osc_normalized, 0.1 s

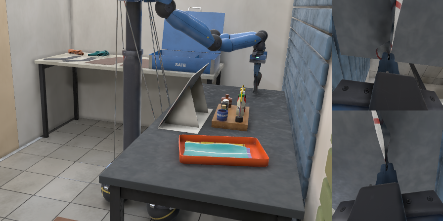R 663 23 159, 0 0 -100, 96 -29 0, 2. L 715 202 159, 0 0 -100, -96 28 0, 2. Base. Camera 141 -2203 568, -2 96 -29, 100 3 4

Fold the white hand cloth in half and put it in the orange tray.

[0.003, 0.000, 0.023, 0.000, 0.000, 0.000, 0.97, 0.001, 0.000, 0.021, 0.000, 0.000, 0.000, 1.00, 0.000, 0.000, 0.000]
